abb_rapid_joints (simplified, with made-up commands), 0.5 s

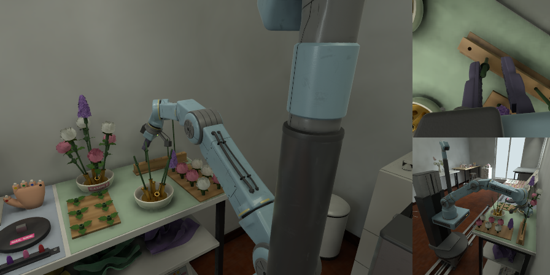R joints 3 52 -2 49 3 71 -72, 796 13 118, 36 30 -88, 64 -77 0, 23. Torso joints 357. Base. Camera -179 392 534, 76 -55 -35, -59 -81 0
MoveAbsJ [3.2,51.7,-1.6,48.6,3.3,71.4,-71.7], v10, fine, tool0;
g_MoveTo 23.0;
Set_torso [356.6];
Set_base [0.0,0.0,0.0];

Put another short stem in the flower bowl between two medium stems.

MoveAbsJ [3.2,51.7,-1.6,48.5,3.3,71.4,-71.7], v10, fine, tool0;
g_MoveTo 0.0;
Set_base [0.0,0.2,0.0];
